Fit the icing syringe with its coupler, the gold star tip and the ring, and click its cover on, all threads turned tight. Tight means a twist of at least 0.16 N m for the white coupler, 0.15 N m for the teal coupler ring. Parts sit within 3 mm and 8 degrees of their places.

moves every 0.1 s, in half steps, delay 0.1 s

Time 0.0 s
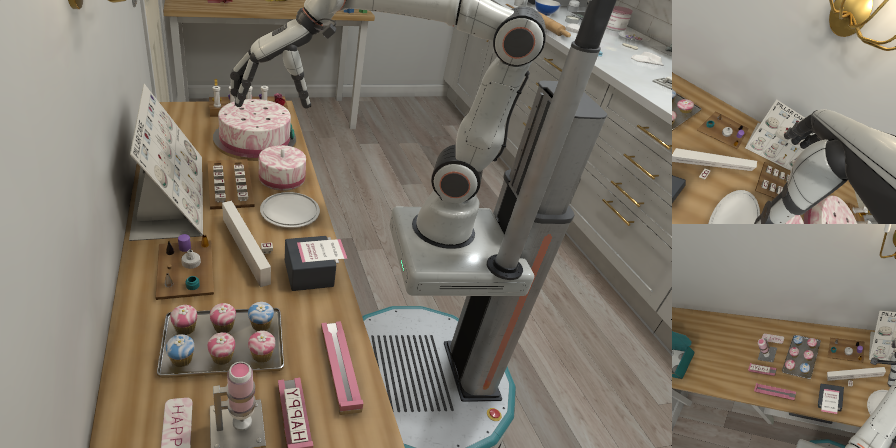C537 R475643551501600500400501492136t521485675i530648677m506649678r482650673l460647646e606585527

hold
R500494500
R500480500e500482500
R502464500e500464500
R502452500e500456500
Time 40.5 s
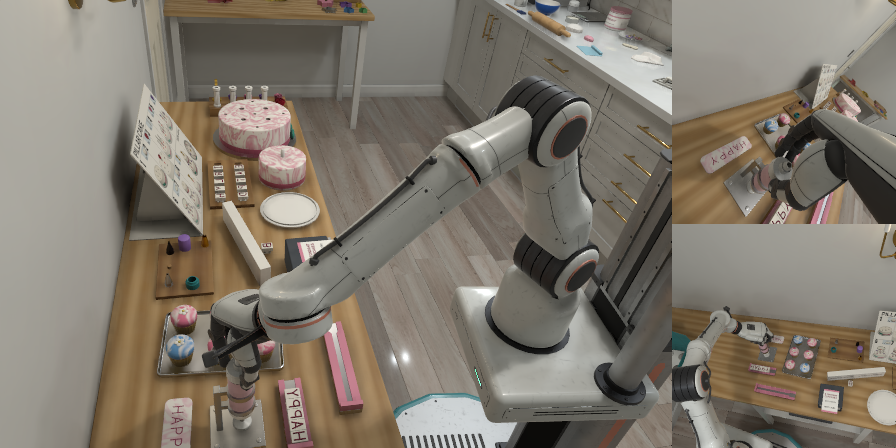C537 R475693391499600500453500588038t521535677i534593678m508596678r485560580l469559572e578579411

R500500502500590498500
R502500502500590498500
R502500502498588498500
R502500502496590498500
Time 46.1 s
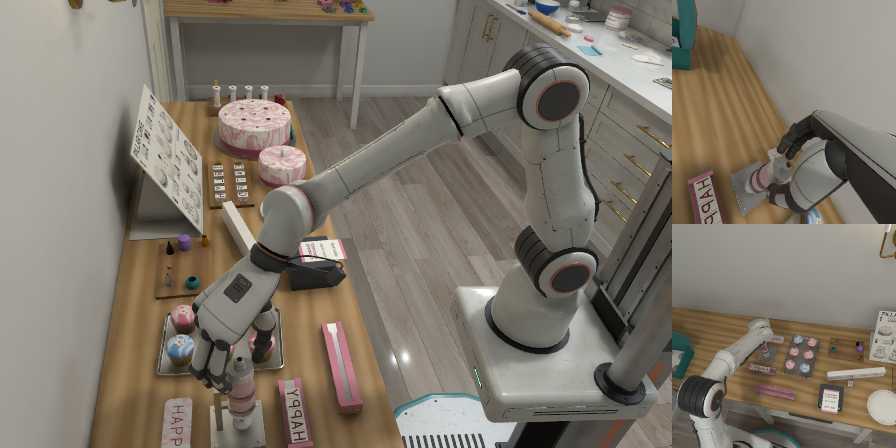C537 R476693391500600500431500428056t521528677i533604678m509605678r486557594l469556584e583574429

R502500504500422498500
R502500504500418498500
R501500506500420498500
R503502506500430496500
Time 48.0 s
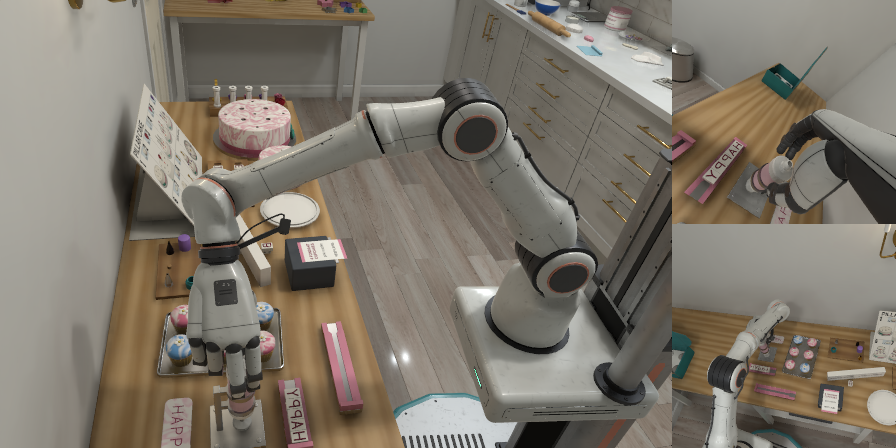C537 R476693392501600500524499403051t521530677i533602678m509602678r486557594l469556584e558589430

Rt500503500i500496500m500495500
Rt500503500i500496500m500495500
Rt500504500i500496500m499500500
Rt500499500i500496500m500501500
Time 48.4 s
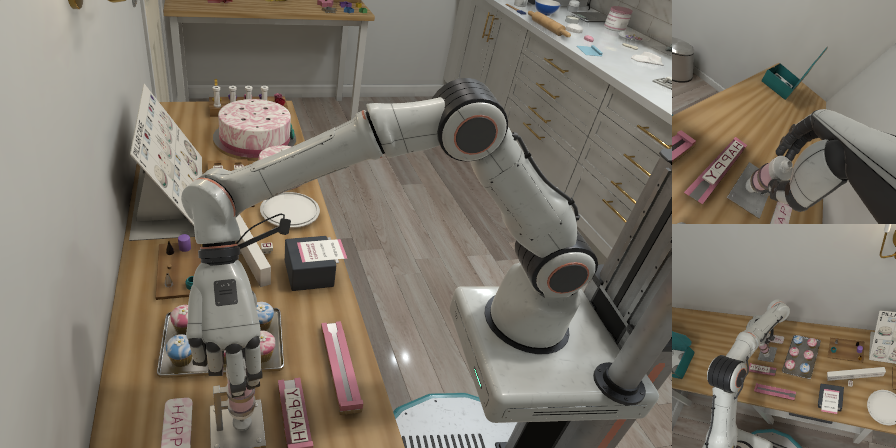C537 R476693391501600500524499403042t521534677i533597678m509598678r486557594l469556584e558589430

Ri500496500
Rt500504499i500499500m500496499
Rt501512498i499496499m500493498r500501497l501500497
Rt501519496i499493498m500490497r500500496l501501496
Rt501519496i499492498r500500496
R502498500500516500500i499491498m500490497r500500496l501501496
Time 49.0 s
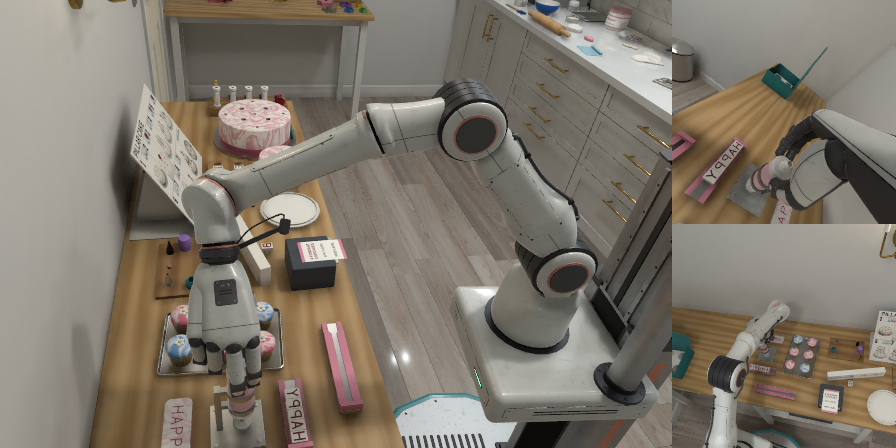C537 R476693392501600500524499403039t521537676i533595678m509598678r486557591l470556581e558589430

R502498500500544500500r500500496
R502498500500568502500t502518496m499490497r500501496l501501497
R500498500500580502500r500501496l500501497
R500498500500584502500
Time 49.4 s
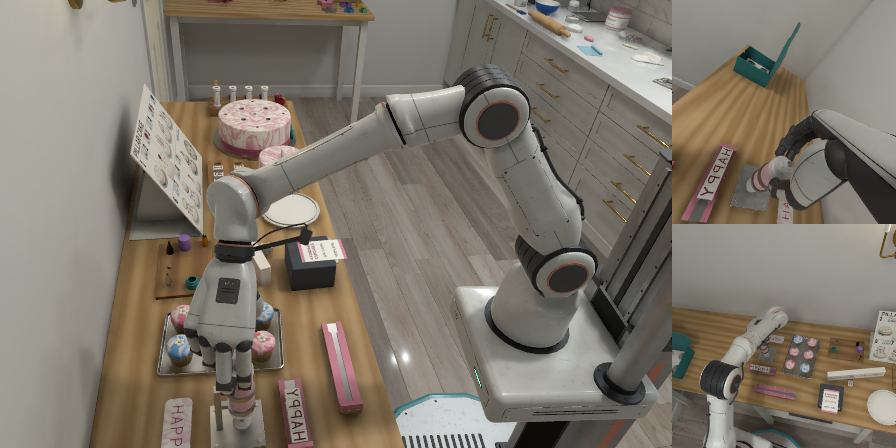C537 R476693391501600500486500401038t521536676i534595678m509597678r486557586l470557577e565583430

R500498500500582504500r500501496l500501497
R502498500500576504500
R500496500500564504500t500519495m500492497r500501497l500501497
R500496500500554502500r499502498
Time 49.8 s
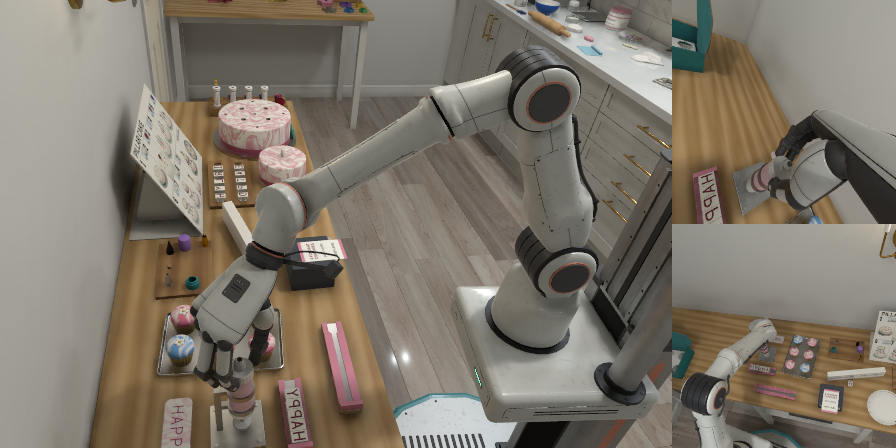C537 R476694391501600499433500426038t522536677i534595678m509597678r486558582l469559574e580575430

R500498500502546502500
R500498500502538502500
R500496500502532502500r500502499
R500496500500528502500
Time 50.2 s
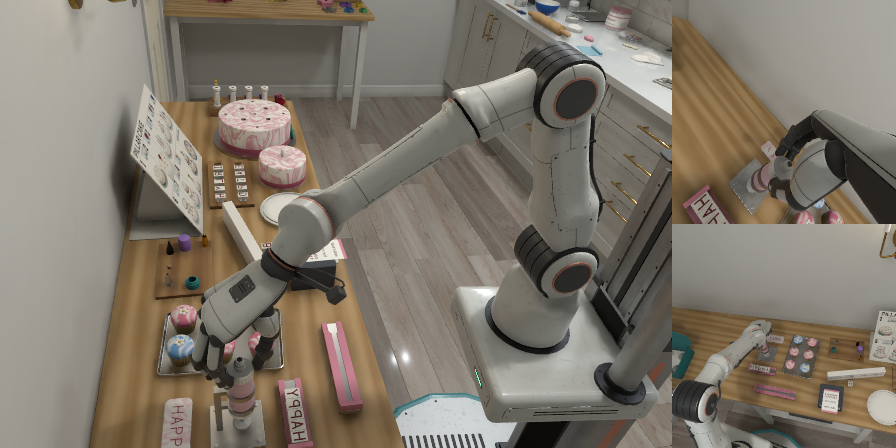C537 R476694391501600499412500452038t522536676i534595678m509597678r486560580l469559573e587572428

R500496500500524502500
R500496502500520502500
R500496502502520500500
R498496500502520500500
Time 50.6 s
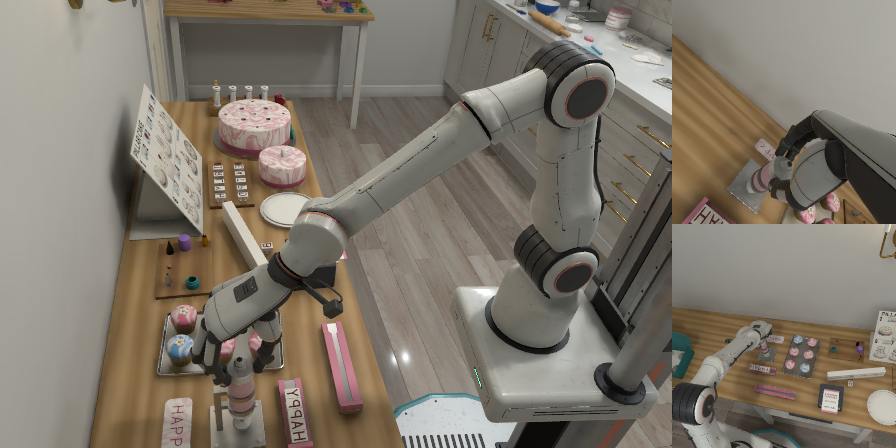C537 R476694391500600499406500467038t521536676i534595678m509597678r486561580l469559572e590571427

R498496502500520500500
R500496502500518500500
R500496502500520500500
R500496502500524500500
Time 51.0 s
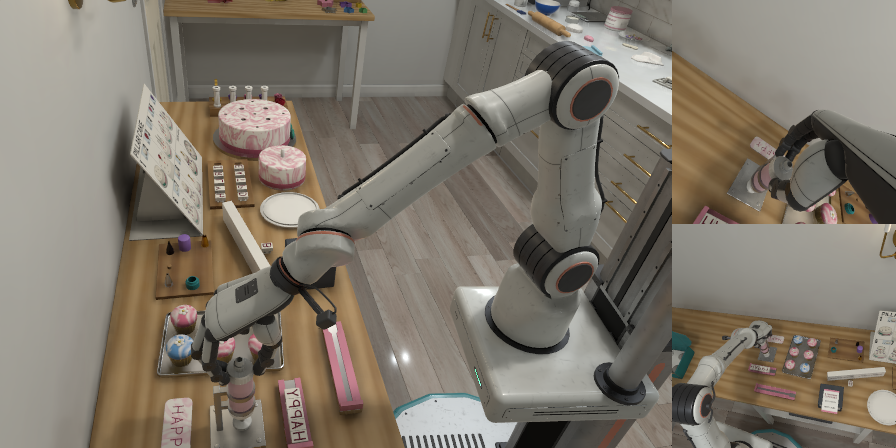C537 R476694391500600500402500481038t521536676i534594678m509597678r486561580l469559572e590571426

R500496502500528500500
R500498502500534500500
R500498502502542500500
R498498502502556500500
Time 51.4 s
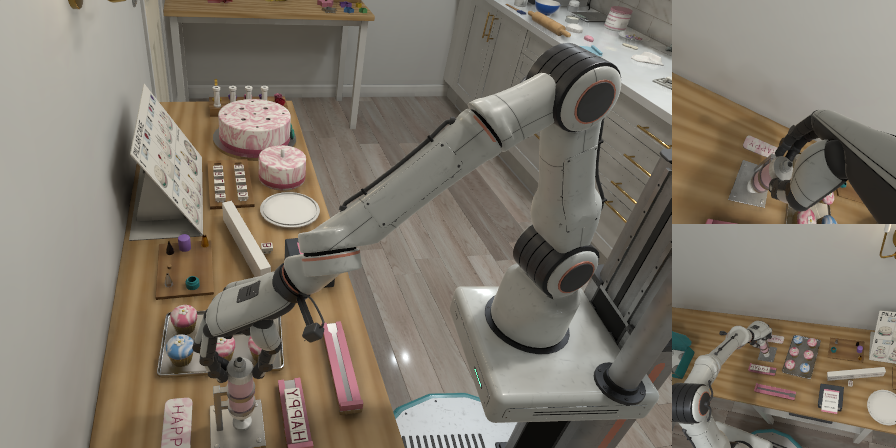C537 R476694391500600499400500506038t520536676i534594678m509597678r486561580l469559572e590571424

R498498502500572500500
R498496502500582500500
R498498502502588500500
R498498504502588498500
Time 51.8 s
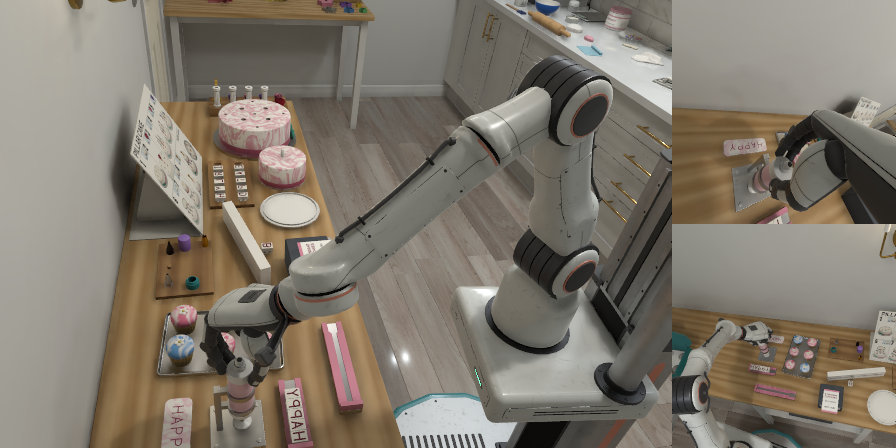C537 R476694391499600499414500551038t520536676i533594678m509597678r486561580l469559572e586574418

R498498504502590498500
R500498504500590498500
R499498506500588496500t504520496i499493498
R501498506500590496500
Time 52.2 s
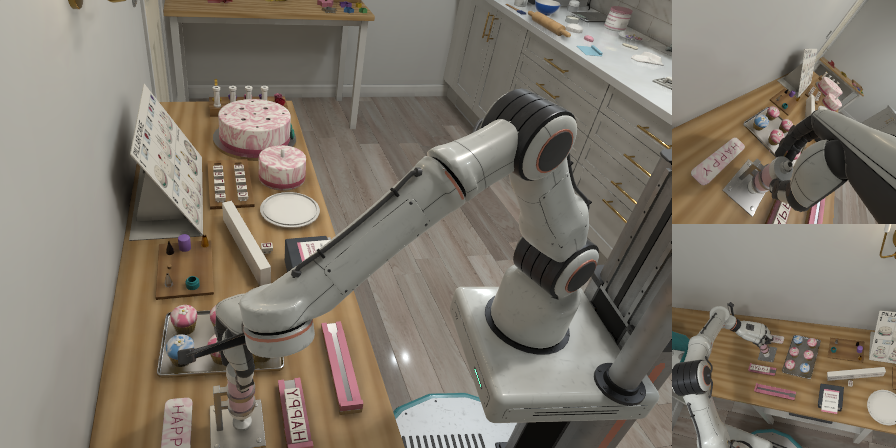C537 R475694391498600500473500596038t519536676i533594678m509597678r486561580l469559572e573582408

R501498506498590498500
R501498506498592498500
R503498506498590498500
R504498504498590498500
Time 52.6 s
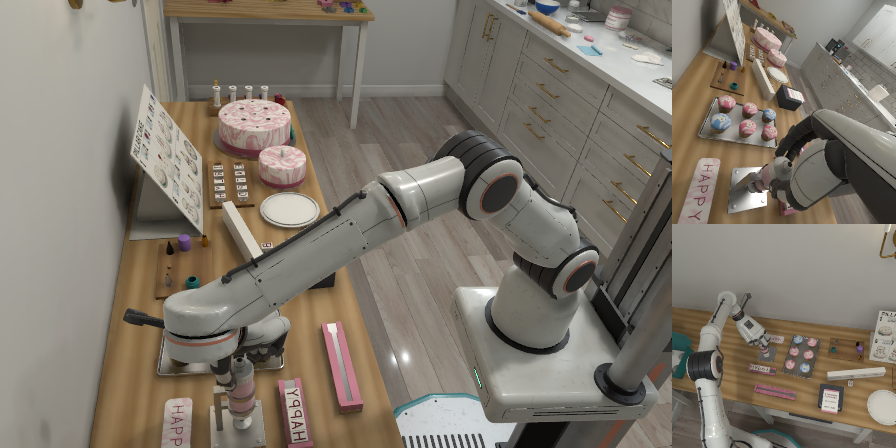C537 R475694391499600501533500595038t520536677i533594678m509597678r486561580l469559572e558597403

R504498504496590498500
R504498504496590498500
R506498505496592498500t507519495m499490497
R506498503496582498500
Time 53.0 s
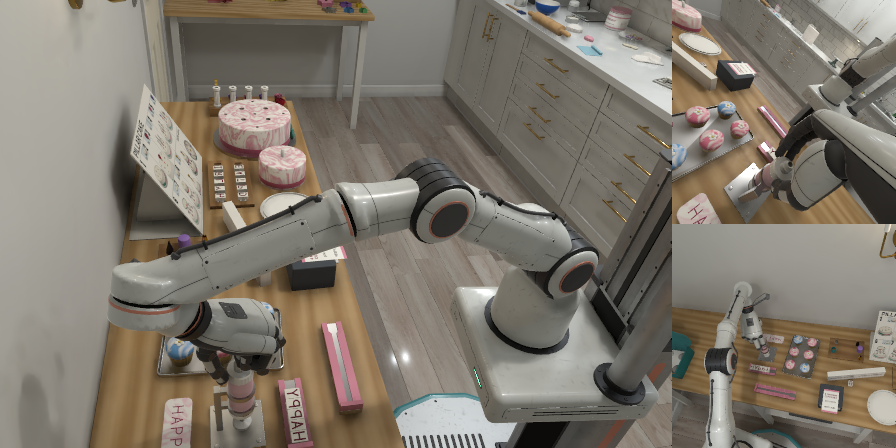C537 R475694392499600502584500554038t517536676i534593678m509598678r486561580l469559572e545610406

R506498501496566498500t509519495m499489497
R508498497496544500500
R507498495494520499500t508518496i499497499m499487496
hold
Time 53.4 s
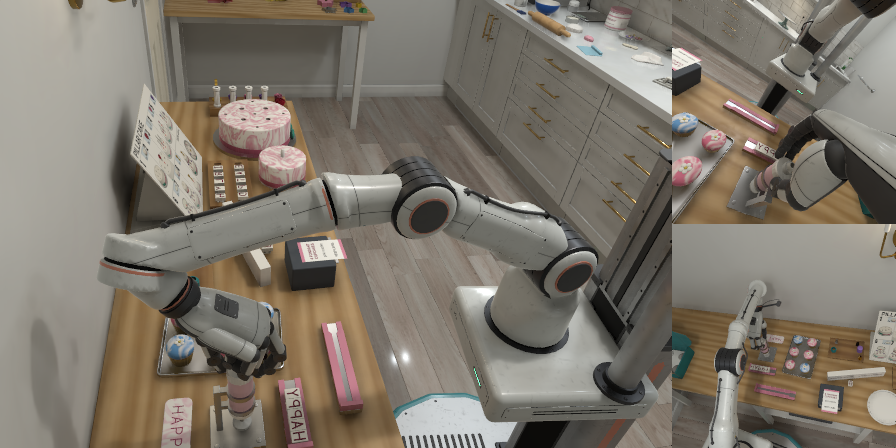C537 R475694393500600502600500508036t520538676i534590677m509599678r486561580l469559572e541614412

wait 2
Rt503509498i499498499m500494498
R505498494498498500500t499500500i500499500m501500500
R505498494498492500500t500499500i500501500m500501500
R505498494498484500500t500499500i500501500m500502500
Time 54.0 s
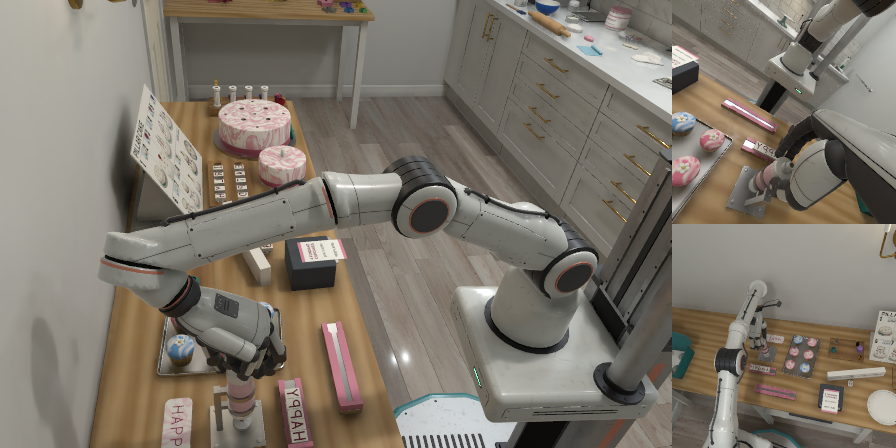C537 R475694393500600501600500507037t521538676i534592677m509599678r486561580l469559572e541613412

R502498496498470500500t499499500i500502500m499502500
R502498496498454498500t499498500i500502500m500503500
R504498496500438498500t499493500i500509500m500505500r500497504l501498504
R502500498500428500500t499492500i499511501m500503500r500498504l500498504
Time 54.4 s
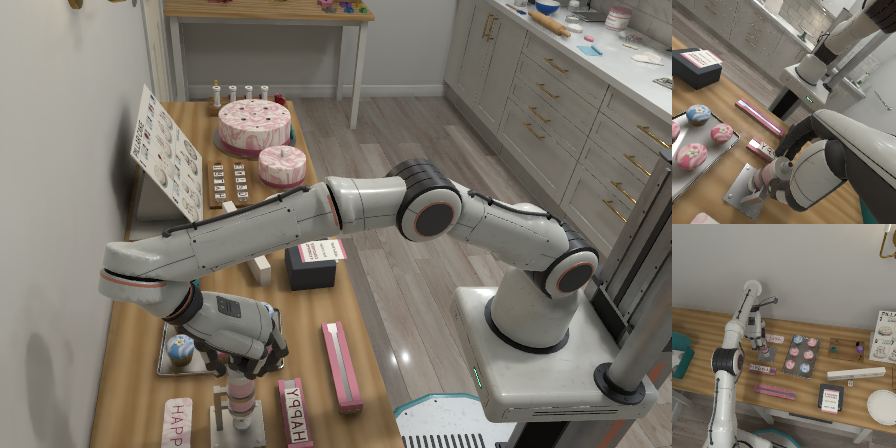C537 R475694392500600500595500530043t521534676i534595677m509602678r486561580l469559572e542613409

R502498498500432500500t500494500i499509500r500497509l501497508
R504498498502444500500t501498500i500503500r500500506l501498506
R504498500502466500500r500499504l501500505
Rr500500503l500500502
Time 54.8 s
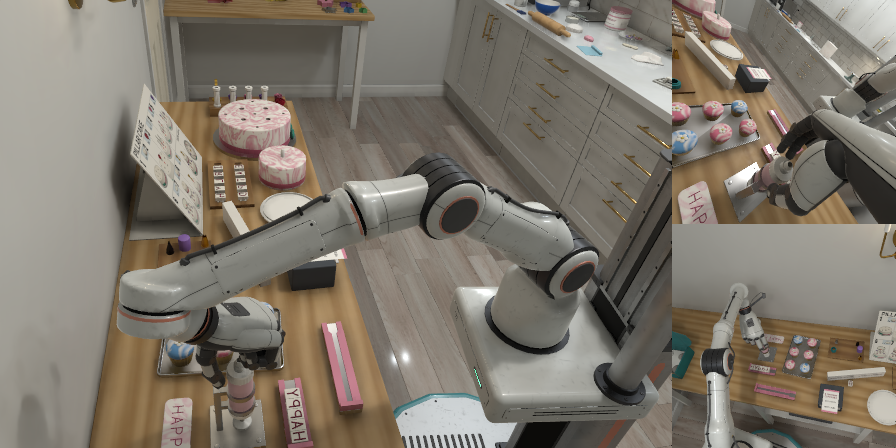C537 R475694392500600500573500568057t521528676i533605678m509605678r486558587l469556579e549606404

Rr500500503l500500503
Rr500500503
Rr500500503l501500502
Rr500499502l501500501
